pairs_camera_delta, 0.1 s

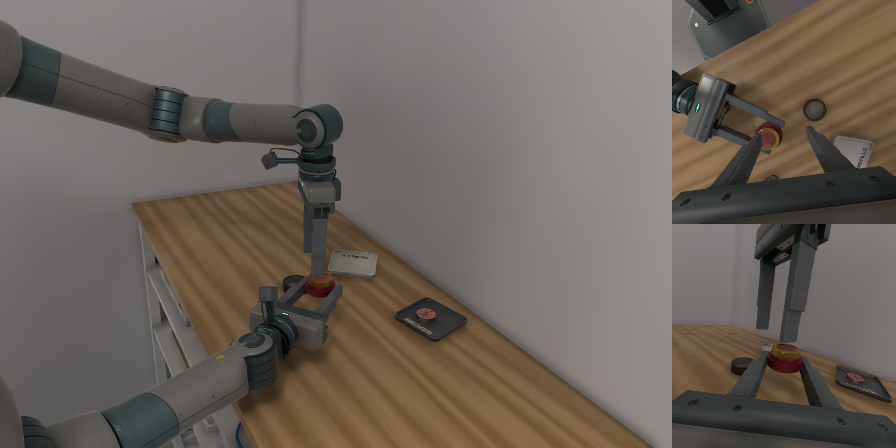R -28 125 1049, 38 -33 86, 92 20 -33, 56. L -44 65 1049, -5 91 41, -21 -41 89, 81. Base. Camera 1433, 5 -91 -41

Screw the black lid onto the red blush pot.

R: position x=-1 y=+0 z=+1 rotation rx=-0.1 ry=+0.0 rz=+0.0 grip=-10 | L: position x=-22 y=-19 z=+41 rotation rx=+1.3 ry=-26.4 rz=-11.9 | base forward=+0 left=+0 turn_left=+0.0
